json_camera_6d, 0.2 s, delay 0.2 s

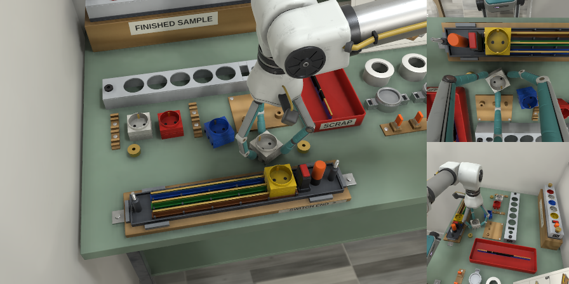R 98 4 764, 2 60 80, -94 -26 22, 53, tips 0 -33 199, 28 16 200, -29 17 200. Camera 645, -2 -59 -80
{"arm": {"position": [0.098, 0.004, 0.764], "rotation": [-0.345, 0.758, -0.554, -0.938, -0.265, 0.223], "gripper": 0.053, "thumb": [0.000, -0.033, 0.199], "index": [0.028, 0.016, 0.200], "middle": [-0.029, 0.017, 0.200]}}

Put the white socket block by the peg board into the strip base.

{"arm": {"position": [0.097, -0.001, 0.757], "rotation": [-0.354, 0.759, -0.546, -0.935, -0.274, 0.226], "gripper": 0.031, "thumb": [0.000, -0.021, 0.198], "index": [0.014, 0.008, 0.196], "middle": [-0.015, 0.008, 0.197]}}
